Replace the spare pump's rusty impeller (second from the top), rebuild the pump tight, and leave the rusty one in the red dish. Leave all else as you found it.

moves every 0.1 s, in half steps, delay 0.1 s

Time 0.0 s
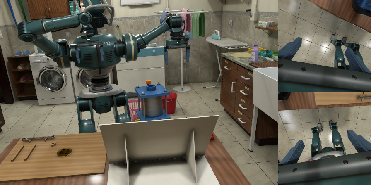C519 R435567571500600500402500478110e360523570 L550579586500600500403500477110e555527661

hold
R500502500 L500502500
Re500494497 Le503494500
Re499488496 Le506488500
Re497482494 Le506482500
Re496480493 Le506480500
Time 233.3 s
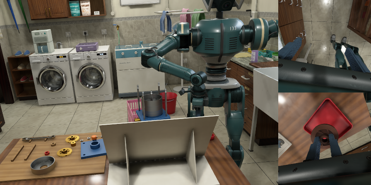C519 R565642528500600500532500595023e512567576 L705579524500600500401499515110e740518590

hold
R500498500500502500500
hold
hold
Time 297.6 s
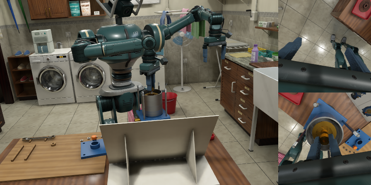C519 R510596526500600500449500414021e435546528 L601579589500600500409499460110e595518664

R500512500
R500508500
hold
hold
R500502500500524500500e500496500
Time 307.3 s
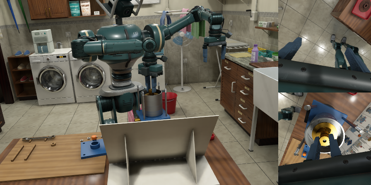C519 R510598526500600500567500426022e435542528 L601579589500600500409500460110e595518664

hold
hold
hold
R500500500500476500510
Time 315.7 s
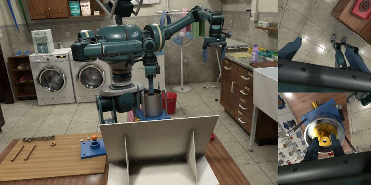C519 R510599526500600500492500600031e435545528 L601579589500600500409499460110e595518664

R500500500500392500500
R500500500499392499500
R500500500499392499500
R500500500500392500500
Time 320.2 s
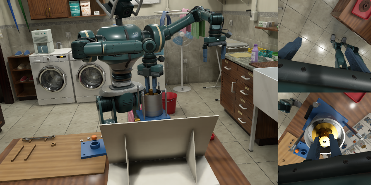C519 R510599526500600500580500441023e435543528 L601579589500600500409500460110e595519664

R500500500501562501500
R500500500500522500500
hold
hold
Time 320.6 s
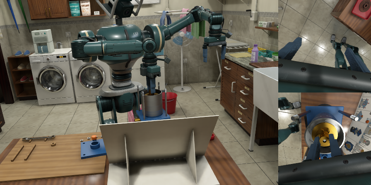C519 R510599526500600500543500410023e435542528 L601579589500600500409499460110e595519664

R500500500500476500510
R500500500500448500508
R500500500500424500500
R500500500500404500500
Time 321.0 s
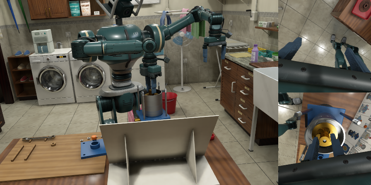C519 R510599526500600500559500419031e435543528 L601579589500600500409499460110e595519664

R500500500500396500500
R500500500500394500500
R500500500500394500500
R500500500499394499500e500496500
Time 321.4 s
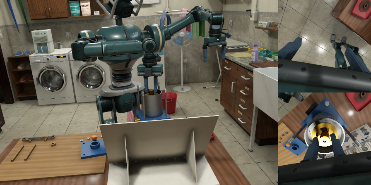C519 R510599526500600500598500481031e435544528 L601579589500600500409500460110e595519664

R500500500499396499500
R500500500500396500500
R500500500500396500500
R500500500499392499500
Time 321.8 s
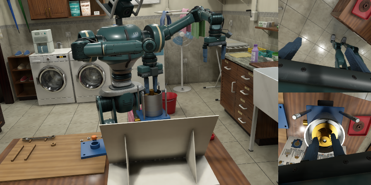C519 R510599526500600500583500556031e435544528 L601579589500600500409500460110e595519664

R500500500499394499500
R500500500500394500500
R500500500500394500500
R500500500500396500500
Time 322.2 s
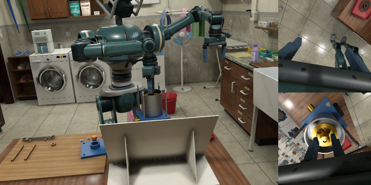C519 R510599526500600500517500598031e435545528 L601579589500600500409500460110e595519664

R500500500500394500500
R500500500500394500500
R500500500500396500500
R500500500499394499500
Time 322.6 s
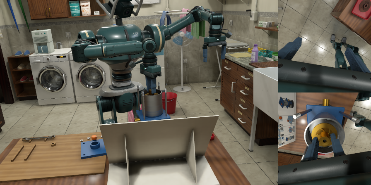C519 R510599526500600500442500582031e435546528 L601579589500600500409500460110e595519664

R500500500499396499500
R500500500500396500500e500496500
R500500500500394500500
R500500500500394500500
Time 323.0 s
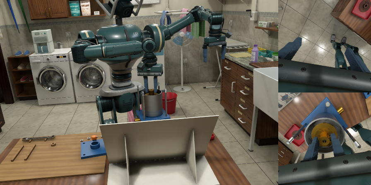C519 R510599527500600500401500517031e435547528 L601579589500600500409500460110e595518664

R500502500500394500500
R500500500500402500500
R500500500500440500500
R500500500500478500500
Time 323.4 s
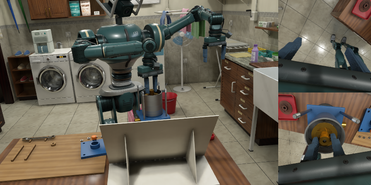C519 R510599527500600500418500443031e435547528 L601579589500600500409500460110e595518664

R500500500500496500500
hold
hold
R500500500500524500469
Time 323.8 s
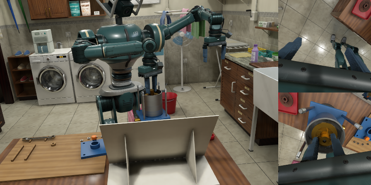C519 R510599527500600500424500435031e435547528 L601579589500600500409499460110e595518664

R500500500500552500500
R500500500500578500500
R500500500500594500500
R500500500500602500500
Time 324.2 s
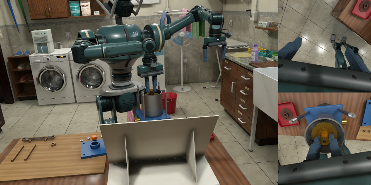C519 R510599527500600500404500473022e435547528 L601579589500600500409499460110e595518664

R500500500501606501500
R500500500501604501500
R500500500501604501500
R500500500501604501500
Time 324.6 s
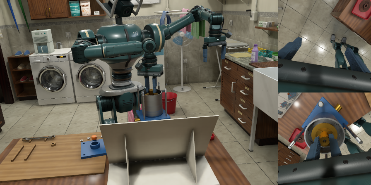C519 R510599527500600500413500549022e435547528 L601579589500600500409500460110e595518664

R500500500501604501500e501488501
R500500500501606501500
R500500500501606501500
R500500500501604501500
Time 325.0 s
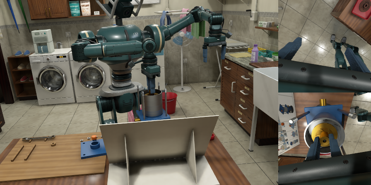C519 R510599526500600500473500596022e435545528 L601579589499600500409499460110e595519664

R500500500500604500500
R500500500500604500500
R500500500500604500500
R500500500500604500500
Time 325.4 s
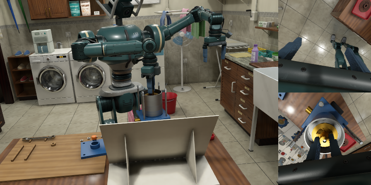C519 R510599526500600499549500587022e435544528 L601579589500600500409499460110e595519664

R500500500503604500500
R500500500503604500500
R500500500500604500500
R500500500500604500500
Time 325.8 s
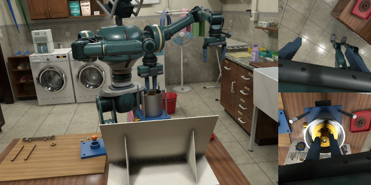C519 R510599526500600500596500527022e435544528 L601579589500600500409500460110e595519664

R500500500500604500500
R500500500500604500500
R500500500500598500500
R500500500500562500500
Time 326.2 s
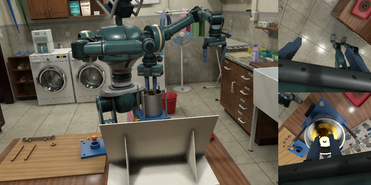C519 R510599526500600500588500453022e435543528 L601579589500600500409500460110e595519664

hold
R500500500500506500500
hold
R500500500500504500534
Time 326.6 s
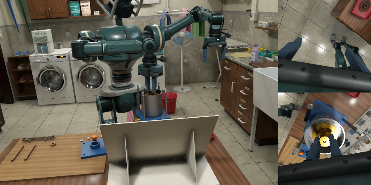C519 R510599526500600499579500438022e435543528 L601579589500600500409499460110e595519664

hold
hold
hold
hold
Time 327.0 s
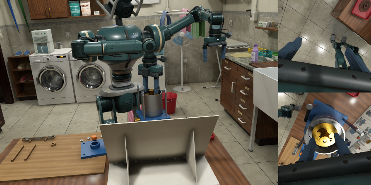C519 R510599526500600499578500437051e435543528 L601579589500600500409499460110e595519664

hold
R500496500
R499478501500494500500
R493458498500490500500
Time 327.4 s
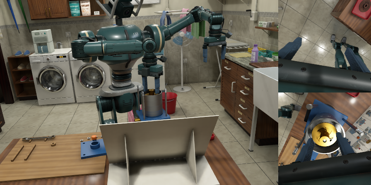C519 R510598526500600499578500437056e435543528 L601579589500600500409499460110e595519664

R468450492500484500500
R437454486500478500500
R414470480500476500500
R404486478501478501500
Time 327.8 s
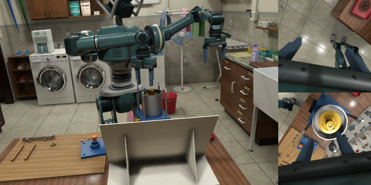C519 R500588524500600499586499449056e428538528 L601579589499600500409499460110e595519664

R403494477501478501500
R403496477500478500500
R403504477500478500500
R401514478499478501500
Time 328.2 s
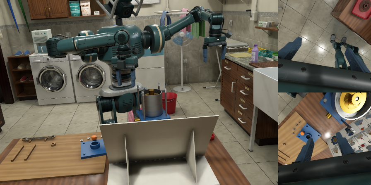C519 R479587520501600500593499464056e408539529 L601579589499600500409499460110e595519664

R411534480500476503500
R421554482501476501500
R435572485500478500500
R445584486500478500500e452530522
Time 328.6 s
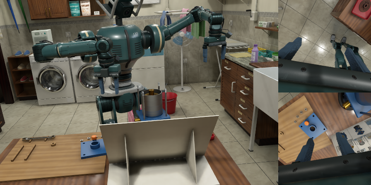C519 R461596516500600500598500481056e390544534 L601579589499600500409499460110e595519664

R455588488500478500500e464528518
R459592489499478501500e471528516
R459594489499480501500
R459592489500480500500
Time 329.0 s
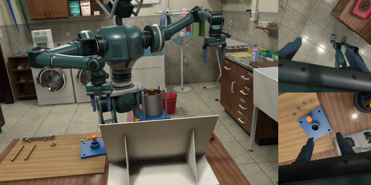C519 R450616513500600500600500498056e381551538 L601579589499600500409499460110e595519664

R461590491500480500500
R461590491499480499500
R463588491499480499500
R469578491500482500500
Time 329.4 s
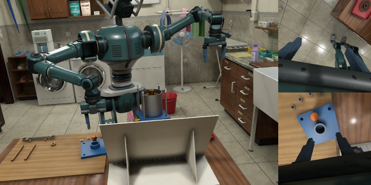C519 R442636511500600500599500513056e377558541 L601579589500600500409499460110e595519664

R482560495500488500500
R496540499
R500520500
hold
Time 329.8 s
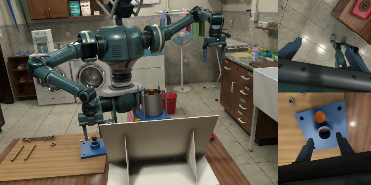C519 R438647511500600500598500521056e377562542 L601579589500600500409499460110e595519664

hold
hold
R501514499500498500508
R501530499e509504495
R500538500
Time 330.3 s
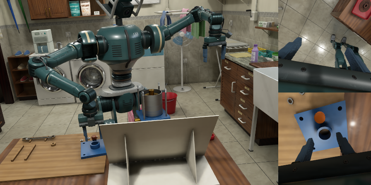C519 R438649511500600500598500521062e377563541 L601579589500600500409499460110e595519664

R500536500
R500530500
R501520501
R500510500
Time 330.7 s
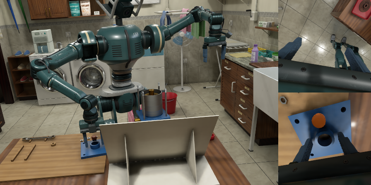C519 R438656511500600500598500522064e380565540 L601579589500600500409499460110e595519664

hold
hold
R500500500500500500460
R500500500500500500460
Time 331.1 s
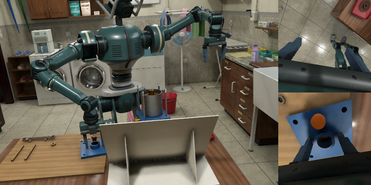C519 R438658511500600500598500522064e380566540 L601579589500600500409500460110e595519664

R500500500500500500460
R500500500500500500460
R500500500500500500490
R500500500500500500490
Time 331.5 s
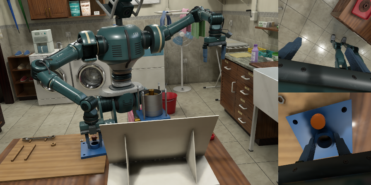C519 R438658511500600500598500522046e380566540 L601579589500600500409499460110e595519664

R500500500500500500490
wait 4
R500476500
R501450501
R508418500
R517396503
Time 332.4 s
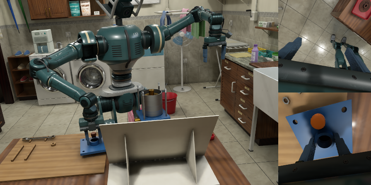C519 R438651511500600500598500521046e378564541 L601579589500600500409500460110e595519664

R521388505
R525390506e497460497
R525394506
R525394506
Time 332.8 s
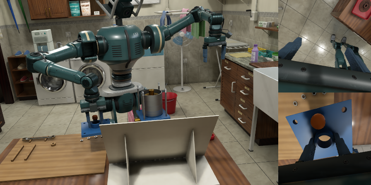C519 R443629512500600500598500521046e376557541 L601579589500600500409500460110e595519664

R528392506
R528392506
R527394508
R530394508
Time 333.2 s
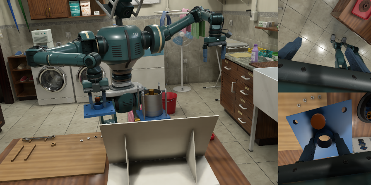C519 R449606513500600500598500521046e378550540 L601579589500600500409500460110e595519664

R541400511e536458482
R556410512e550456477
R575430517499498501500
R589452520
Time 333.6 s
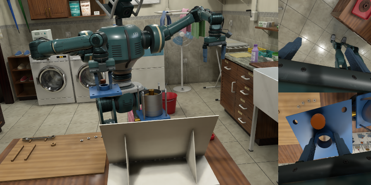C519 R459586515500600500598500521046e386542536 L601579589500600500409500460110e595519664

R599474522
R604488525
R604496525
R604496525
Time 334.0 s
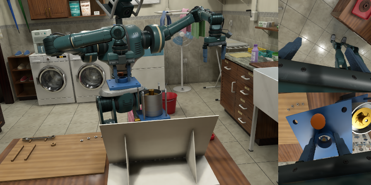C519 R481582520499600500598501522046e405537530 L601579589500600500409500460110e595519664

R601496525501500499500
R597496523
R586498520
R568504515
